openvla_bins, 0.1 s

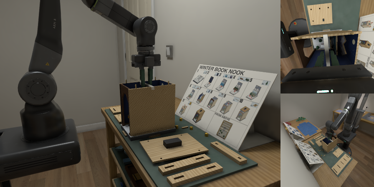R 26 -41 811, 3 97 25, 93 -11 35, 21. Base. Camera 377, -3 -97 -24

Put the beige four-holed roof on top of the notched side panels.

128 123 127 128 128 128 62 128 128 128
